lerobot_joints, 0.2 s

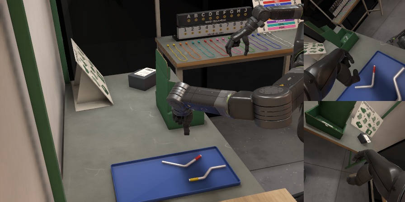R joints 62 98 -54 131 88 -57 17, 350 -345 1051, 0 0 -100, 94 35 0, 60, tips 15 9 124, 23 84 125, 7 84 125, -10 40 66, -21 39 60. L joints 106 79 -114 101 125 -60 -64, 396 341 974, 1 -1 -100, -27 96 -1, 12, tips 17 -28 106, 17 -66 108, 7 -44 74, -10 -40 66, -21 -39 59. Torso joints 323. Base. Camera 38 1392 1646, 38 -81 -44, -92 -40 -6
{"right_j1.pos": 62.4, "right_j2.pos": 97.8, "right_j3.pos": -54.2, "right_j4.pos": 130.8, "right_j5.pos": 87.5, "right_j6.pos": -57.1, "right_j7.pos": 16.8, "right_grip.pos": 63, "right_thumb_x.pos": 15.1, "right_thumb_y.pos": 8.9, "right_thumb_z.pos": 124.5, "right_index_x.pos": 23.4, "right_index_y.pos": 84.5, "right_index_z.pos": 125.2, "right_middle_x.pos": 6.5, "right_middle_y.pos": 83.9, "right_middle_z.pos": 124.9, "right_ring_x.pos": -9.7, "right_ring_y.pos": 39.9, "right_ring_z.pos": 65.9, "right_little_x.pos": -21.0, "right_little_y.pos": 39.2, "right_little_z.pos": 59.8, "left_j1.pos": 106.4, "left_j2.pos": 78.7, "left_j3.pos": -114.0, "left_j4.pos": 101.4, "left_j5.pos": 124.8, "left_j6.pos": -59.9, "left_j7.pos": -64.0, "left_grip.pos": 12, "left_thumb_x.pos": 17.5, "left_thumb_y.pos": -28.1, "left_thumb_z.pos": 106.1, "left_index_x.pos": 17.4, "left_index_y.pos": -65.8, "left_index_z.pos": 107.8, "left_middle_x.pos": 6.7, "left_middle_y.pos": -44.0, "left_middle_z.pos": 73.8, "left_ring_x.pos": -9.8, "left_ring_y.pos": -40.2, "left_ring_z.pos": 66.1, "left_little_x.pos": -21.5, "left_little_y.pos": -39.3, "left_little_z.pos": 59.3, "t1.pos": 322.6, "forward.pos": 0.0, "left.pos": 0.0, "turn_left.pos": 0.0}

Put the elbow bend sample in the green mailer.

{"right_j1.pos": 62.4, "right_j2.pos": 97.8, "right_j3.pos": -54.1, "right_j4.pos": 130.8, "right_j5.pos": 87.5, "right_j6.pos": -57.1, "right_j7.pos": 16.9, "right_grip.pos": 63, "right_thumb_x.pos": 14.9, "right_thumb_y.pos": 8.4, "right_thumb_z.pos": 124.4, "right_index_x.pos": 23.6, "right_index_y.pos": 85.0, "right_index_z.pos": 125.0, "right_middle_x.pos": 6.5, "right_middle_y.pos": 83.8, "right_middle_z.pos": 124.7, "right_ring_x.pos": -9.8, "right_ring_y.pos": 40.3, "right_ring_z.pos": 65.7, "right_little_x.pos": -21.3, "right_little_y.pos": 39.6, "right_little_z.pos": 59.1, "left_j1.pos": 102.8, "left_j2.pos": 75.6, "left_j3.pos": -114.3, "left_j4.pos": 88.4, "left_j5.pos": 131.4, "left_j6.pos": -69.1, "left_j7.pos": -83.8, "left_grip.pos": 12, "left_thumb_x.pos": 16.8, "left_thumb_y.pos": -28.8, "left_thumb_z.pos": 106.1, "left_index_x.pos": 17.3, "left_index_y.pos": -65.9, "left_index_z.pos": 107.7, "left_middle_x.pos": 6.7, "left_middle_y.pos": -44.0, "left_middle_z.pos": 73.9, "left_ring_x.pos": -9.9, "left_ring_y.pos": -40.0, "left_ring_z.pos": 65.6, "left_little_x.pos": -21.3, "left_little_y.pos": -39.3, "left_little_z.pos": 59.3, "t1.pos": 322.5, "forward.pos": 0.1, "left.pos": -0.1, "turn_left.pos": 0.0}
